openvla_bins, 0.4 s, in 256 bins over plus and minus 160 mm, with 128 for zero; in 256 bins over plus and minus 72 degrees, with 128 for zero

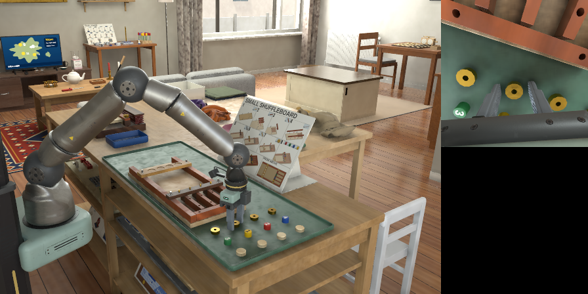R 46 235 1337, -1 94 34, 55 -28 79, 44. Base. Camera 693, 0 -94 -34

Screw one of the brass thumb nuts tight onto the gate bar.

128 128 128 129 128 128 24 128 128 128
